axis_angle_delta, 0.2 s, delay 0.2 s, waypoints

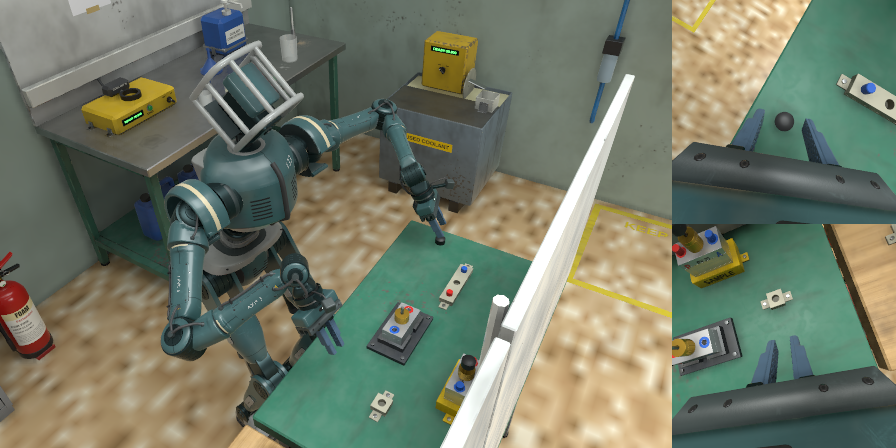R 504 -221 996, 50 1 -87, 2 -100 0, 18. L 431 394 907, 43 19 -88, 40 -92 0, 54. Base. Camera 1034 -831 2007, -50 59 -63, 78 63 -3

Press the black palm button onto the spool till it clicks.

right position: 0.1 0.0 0.0
left position: 0.7 -0.1 -2.0; rotation: 0.19 -0.19 -0.96 0.6; gripper: 4.4
base: 0.0 0.1 0.0
